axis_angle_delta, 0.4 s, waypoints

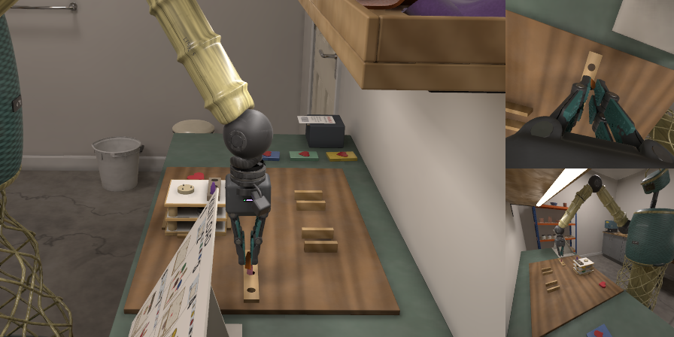R 742 -425 87, 1 0 -100, -100 0 -1, 10. Base. Camera 703 -1417 660, 4 92 -38, 100 -4 2

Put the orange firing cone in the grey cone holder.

position: -3.5 13.6 5.9; rotation: -0.42 0.91 0.03 0.8; gripper: 0.7
base: 0.0 0.0 0.0
